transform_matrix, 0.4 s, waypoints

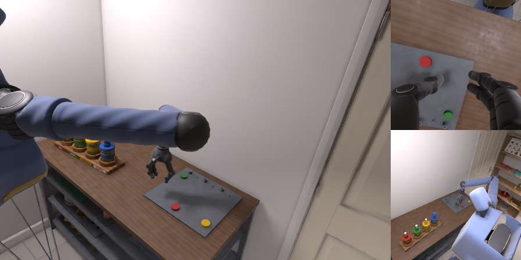R 540 -484 152, -1 4 -100, 1 100 4, 53, tips 0 -39 177, 15 37 178, -15 37 178. Base. Camera -346 -1066 951, 82 38 -44, 46 -88 10
matrix: -1.000 0.007 -0.012 0.540 0.007 0.999 0.038 -0.484 0.012 0.038 -0.999 0.152; gripper: 0.053; thumb: 0.000 -0.039 0.177; index: 0.015 0.037 0.178; middle: -0.015 0.037 0.178
base: 0.000 0.000 0.000

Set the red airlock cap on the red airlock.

matrix: -1.000 0.007 0.001 0.524 0.007 1.000 0.030 -0.596 -0.001 0.030 -1.000 0.076; gripper: 0.054
